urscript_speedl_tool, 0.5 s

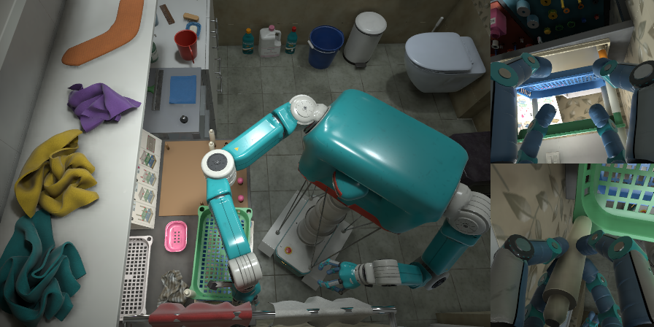R 15 1007 37, 2 97 -23, 68 16 71, 15, tips 0 -13 122, 14 0 122, 0 15 122, -14 0 122. L 287 1120 98, -65 76 1, 39 34 -85, 50, tips 0 32 123, 32 0 123, 0 -32 123, -32 0 123. Base. Camera 1316, 1 91 42, 100 -1 0

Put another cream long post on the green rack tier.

speedl(in_tool([-0.002, -0.002, -0.006, 0.00, 0.00, 0.00]), a=5) # right
rq_move(253) # right
set_thumb([0.000, -0.046, 0.039]) # right
set_index([0.062, -0.001, 0.069]) # right
set_middle([0.000, 0.062, 0.067]) # right
set_ring([-0.062, -0.001, 0.069]) # right
speedl(in_tool([0.000, 0.000, 0.000, 0.00, 0.00, 0.00]), a=5) # left
rq_move(153) # left
set_thumb([0.000, 0.000, 0.000]) # left
set_index([0.000, 0.000, 0.000]) # left
set_middle([0.000, 0.000, 0.000]) # left
set_ring([0.000, 0.000, 0.000]) # left
set_base([0.000, 0.000, 0.000])
